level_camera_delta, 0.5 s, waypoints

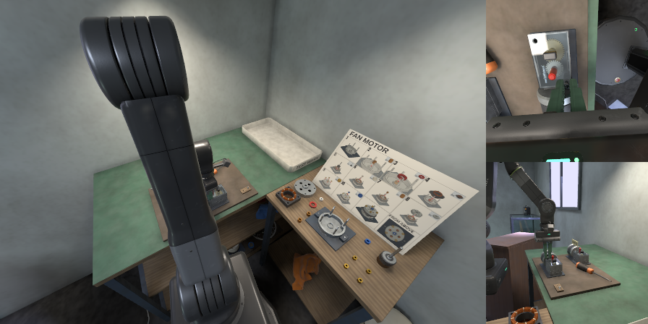R -139 588 466, 0 100 0, 53 0 -85, 8. Camera 1528, 0 66 75, 100 0 0

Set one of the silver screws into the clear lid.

R500505500500501500499
